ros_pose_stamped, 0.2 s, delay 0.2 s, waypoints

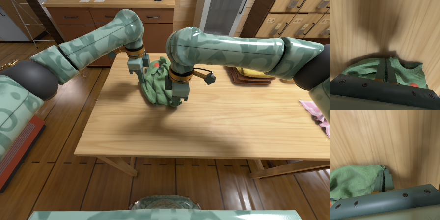R 498 -44 52, 3 2 -100, -100 1 -3, 3. L 634 104 44, 4 -1 -100, 100 -5 4, 5. Base. Head 0 55. Camera 207 0 411, 57 0 -82, 0 -100 0
right_pose: {position: {x: 0.4980, y: -0.0441, z: 0.0516}, orientation: {x: -0.704, y: 0.710, z: -0.003, w: 0.018}}
right_gripper: {position: 0.0034}
left_pose: {position: {x: 0.6343, y: 0.1042, z: 0.0437}, orientation: {x: 0.726, y: 0.688, z: 0.009, w: 0.016}}
left_gripper: {position: 0.0048}
base: {forward: 0.0000, left: 0.0000, turn_left: 0.000}
head: {pan: -0.002, tilt: 0.962}

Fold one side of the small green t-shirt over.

right_pose: {position: {x: 0.5080, y: -0.0741, z: 0.1116}, orientation: {x: -0.704, y: 0.709, z: -0.023, w: 0.034}}
right_gripper: {position: 0.0000}
left_pose: {position: {x: 0.6143, y: 0.1142, z: 0.0937}, orientation: {x: 0.717, y: 0.697, z: 0.019, w: 0.024}}
left_gripper: {position: 0.0063}
base: {forward: -0.0001, left: 0.0000, turn_left: 0.000}
head: {pan: -0.007, tilt: 0.962}
